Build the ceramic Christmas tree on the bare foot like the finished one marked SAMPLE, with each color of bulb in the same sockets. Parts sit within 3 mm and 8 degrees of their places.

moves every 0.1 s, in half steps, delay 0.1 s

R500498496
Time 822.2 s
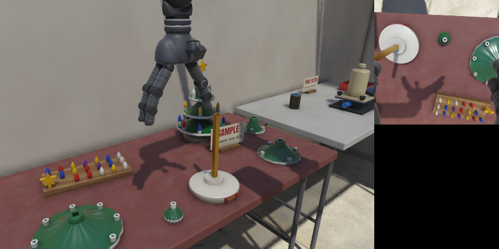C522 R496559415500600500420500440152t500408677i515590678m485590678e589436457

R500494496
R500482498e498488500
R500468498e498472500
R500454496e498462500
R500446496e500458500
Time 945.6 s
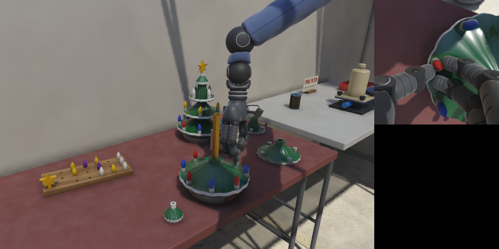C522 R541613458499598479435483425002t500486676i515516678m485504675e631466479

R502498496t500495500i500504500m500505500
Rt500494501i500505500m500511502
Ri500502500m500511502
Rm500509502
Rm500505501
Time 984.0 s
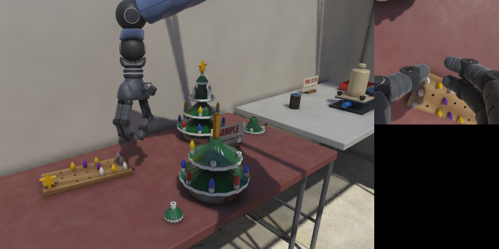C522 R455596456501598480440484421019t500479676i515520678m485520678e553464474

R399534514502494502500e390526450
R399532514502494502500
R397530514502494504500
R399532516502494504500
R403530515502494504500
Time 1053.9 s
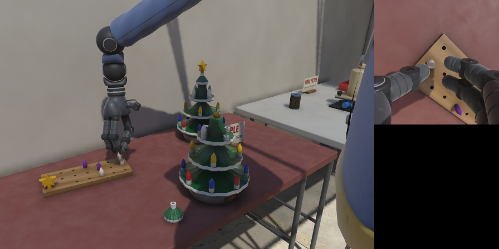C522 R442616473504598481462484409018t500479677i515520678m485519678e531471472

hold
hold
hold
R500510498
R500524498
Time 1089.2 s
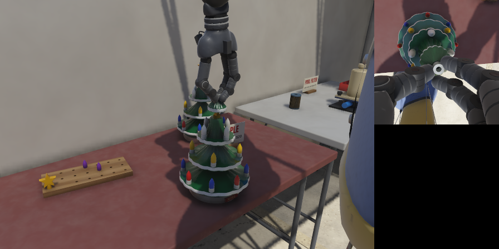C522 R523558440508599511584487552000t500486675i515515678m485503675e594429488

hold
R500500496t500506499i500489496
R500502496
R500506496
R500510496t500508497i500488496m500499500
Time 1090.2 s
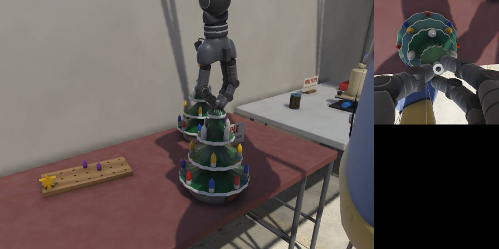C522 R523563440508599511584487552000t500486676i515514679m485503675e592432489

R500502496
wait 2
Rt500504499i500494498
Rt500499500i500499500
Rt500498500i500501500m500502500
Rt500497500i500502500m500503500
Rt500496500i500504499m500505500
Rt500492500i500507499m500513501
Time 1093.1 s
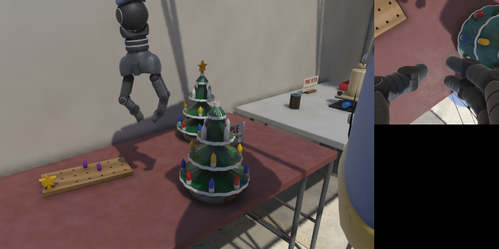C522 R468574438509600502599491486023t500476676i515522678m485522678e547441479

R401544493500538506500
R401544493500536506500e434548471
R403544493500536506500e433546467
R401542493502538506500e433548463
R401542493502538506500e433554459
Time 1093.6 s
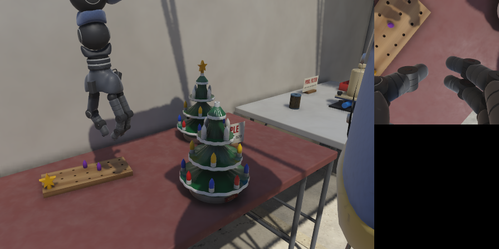C522 R444585438507600499590493456023t500476676i515522678m485522678e531450473

R401542491502538506500e432556455
R401542493502536506500e430556451
R403546493502536506500e430558445
R401542493502538506500
R401544491502538506500
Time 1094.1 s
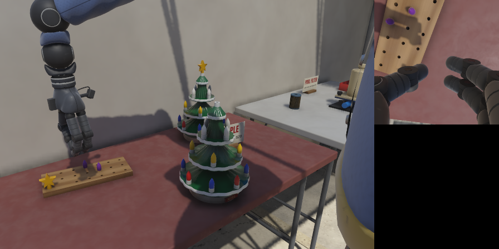C522 R414598437504600498567497426023t500476676i515522678m485522678e508466456

R407542493502534504500
R421538494504530504500
R442534496504524504500
R466534499504514504500
R484524499502506504500
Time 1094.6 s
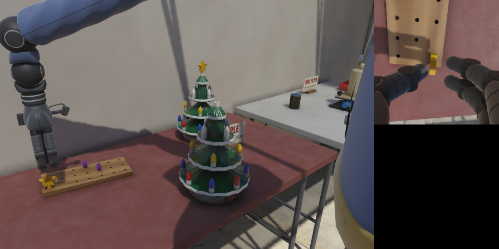C522 R396609436502600499548499412023t500476676i515522678m485522678e494478440

R496510498
hold
hold
hold
R500510498
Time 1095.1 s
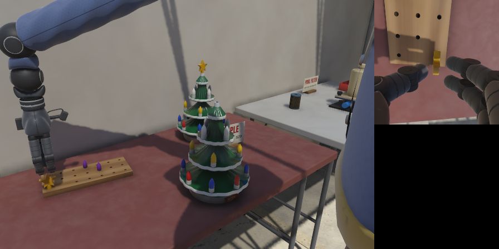C522 R395611436500600500547500412023t500476676i515522678m485522678e494480440

R502522498
R502532496
R502532498502502500500
R502530498
R502522498
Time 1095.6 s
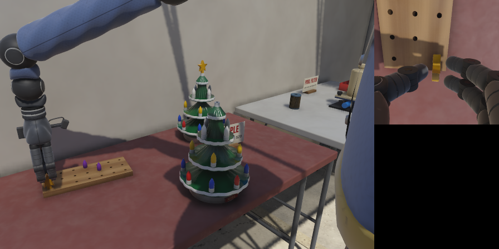C522 R395619436501600500546500411023t500476676i515522678m485522678e493485437

R502514496
R502508496
hold
hold
Rt500503500i500496500m500496500
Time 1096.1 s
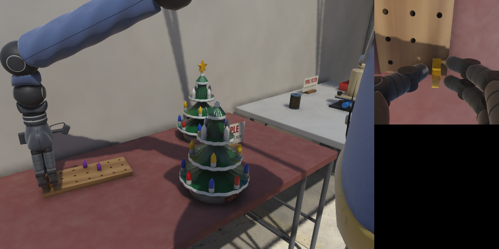C522 R395621436501600501547500411023t500476676i515522678m485522678e493487436

Rt500504500i500495500m500495500
Rt500504500i500495500
Rt500504500i500495500m500495500
Rt500504500i500495500m500495500
Rt500504500i500495500m500495500
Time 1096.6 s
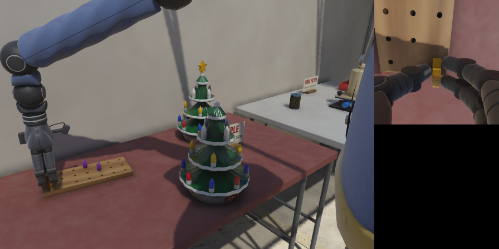C522 R395621436501600501547500411011t500482676i515515678m485515678e493487436

Rt500499500i500495500m500495500
Rt500502499i500498499m500498499
Rt500508496i500495497m500495497
Rt500514494i500492496m500493496
R502494498t500514494i500491496m500491496
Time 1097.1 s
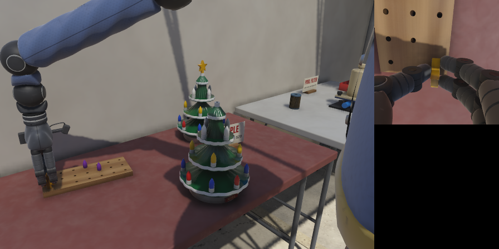C522 R395621436501600501547500411008t500483676i515513678m485513677e493487436

R502470498
R506444498t500512496
R522422498500498500500e519450535
R546416501e536442555
R570420503498498500500e554442572
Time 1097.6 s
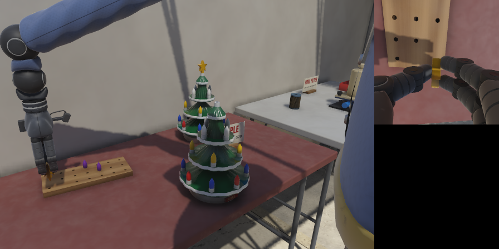C522 R399607436500600501547501412007t500484676i515513678m485513677e498476446

R590432503498498498500e570454577
R599438505498496498500
R603444504
R603444504498498498500
R602444502500498498500
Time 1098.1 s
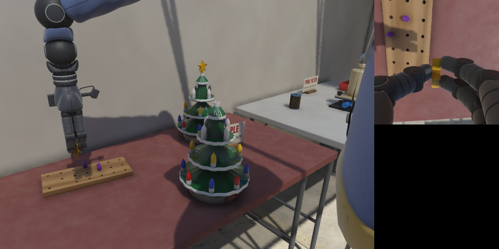C522 R425591437499600501549501413007t500484676i515513678m485513677e521464466

R603442504500496498500
R605444504
R603444504498496496500e575446541
R603444504498496496500e575426535
R602442502e579438532
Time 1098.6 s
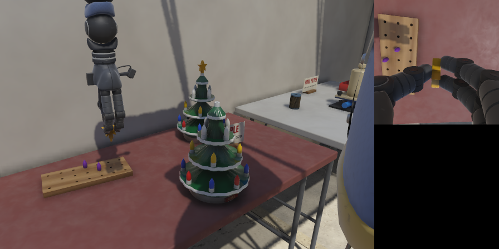C522 R452577439499600501552501415007t500484676i515513678m485513677e543450479

R604444502500498498500e591460535
R605444504500496498500e591472531
R603444506e592472527
R603444504498496496500e596474525
R603444504e598476521
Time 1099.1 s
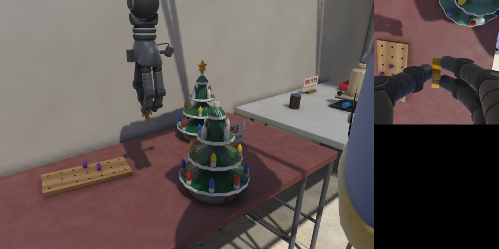C522 R479562440499600500554501416007t500484676i515513678m485513677e569441487

R603442504500496498500e604478518
R605444504e609480516
R604444502e607484510
R603444504500498496500e609488508
R599444505500496496500e609492504
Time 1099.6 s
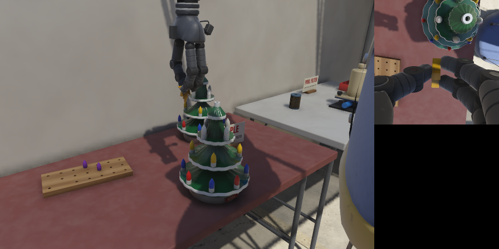C522 R506548441499600501556501417007t500484676i515513678m485513677e597435490

R594448503e608492500
R574458500500498498500e586484494
R550470500500498498500e560476492
R524484498e528482494
R506494498e510492497
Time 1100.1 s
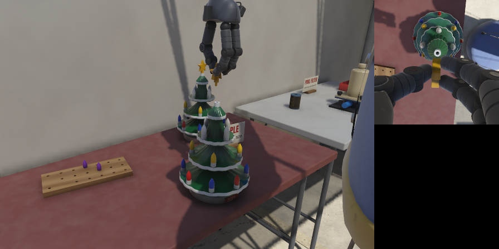C522 R523539442499600500558501418007t500484676i515513678m485513677e616430488

Re504502500
hold
R504500496
R504510498500500498500e498494498
R502522498500500496500e488484497
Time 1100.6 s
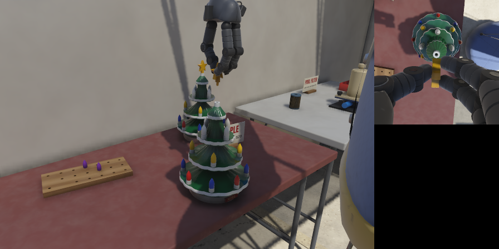C522 R523540442500600500558500418007t500484676i515513678m485513677e615429488

R498530498e486494499
R498534498
R502532498
R504526496
R502518496
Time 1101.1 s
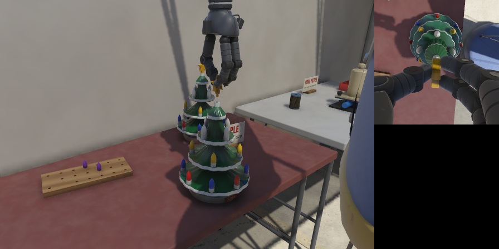C522 R523549442502600500558499418007t500484676i515513678m485513677e612430488

R500512496
R500508496
R500508496
R500506498
R502504498
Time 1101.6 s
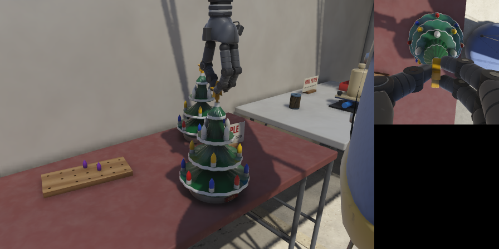C522 R523552442502600500558499419007t500484676i515513678m485513677e611432489

hold
hold
hold
R500500496
R500504496
R500504496
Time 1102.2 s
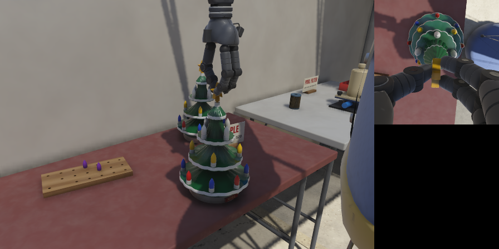C522 R523553442502600500558499418007t500484676i515513678m485513677e610432489

R500502498t500509496i500493497m500493497
Rt500503499i500498499m500498499
Rt500499500i500501500m500501500
Rt500498500i500502500m500502500
Rt500497500i500503500m500503500
Rt500496500i500504500m500504500
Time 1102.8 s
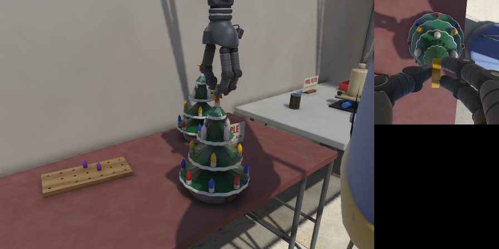C522 R523554442502600500558499418011t500482676i515516678m485516678e610433489

Rt500492500i500508500m500507500
Rt500494500m500507500
hold
hold
R500494496
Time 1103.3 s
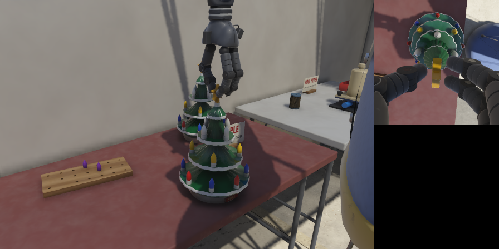C522 R523554442502600500558499418026t500475676i515523678m485523678e610433489

R500476496
R502452496t500495500i500505500m500505500e516476493
R508432495t500487500i500514500m500513500
R520426497t500484500i500516500m500516500
R548436498
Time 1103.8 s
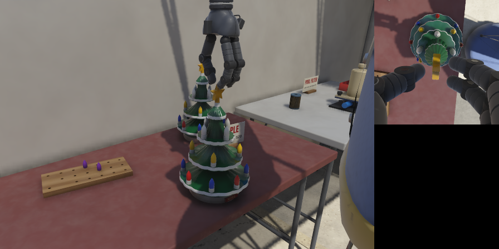C522 R524544442501600500558499418043t500466676i515532678m485532678e616427487

R578450502
R598466501e617526485
R600478501500500500500e623536481
R580486500e597526479
R558492500e573512481
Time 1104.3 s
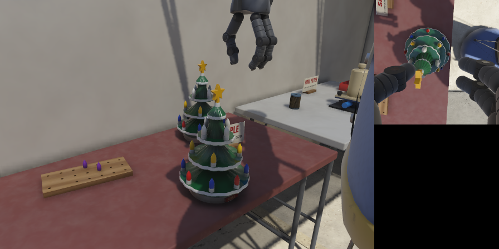C522 R545534443500600500558500418060t500458676i515541678m485541678e643432483

R544494499e559502482
R542496497e559506482
R536504499e553516486
R528514502e541520491
R516512501e526516496
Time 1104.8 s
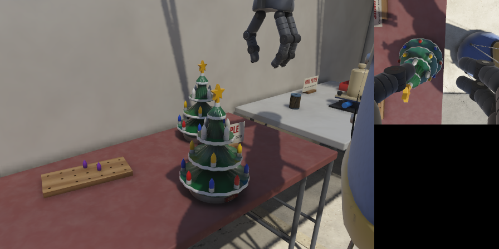C522 R556534443500600500558499419061t500458676i515541678m485541678e655433479

Re512510499
hold
hold
hold
hold
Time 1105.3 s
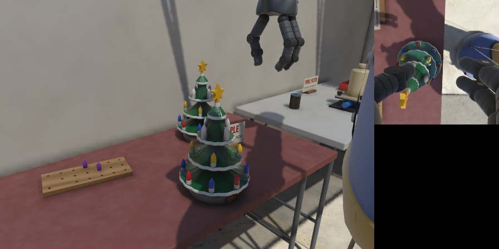C522 R557535443501600500558499419061t500458676i515541678m485541678e655433479

hold
hold
hold
hold
hold
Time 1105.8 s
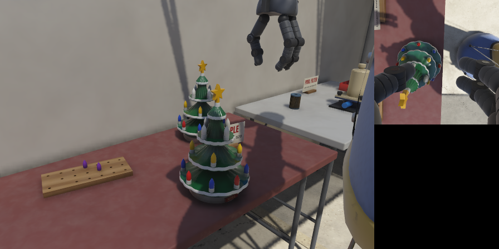C522 R558535443501600500558499419061t500458676i515541678m485541678e655433479

hold
hold
hold
hold
hold
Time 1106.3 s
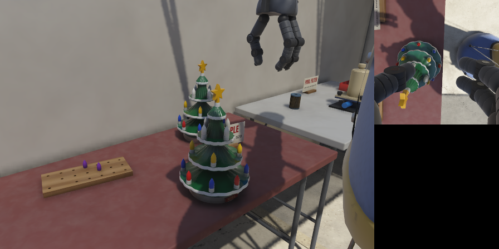C522 R557535443501600500558499419061t500458676i515541678m485541678e655433479

done
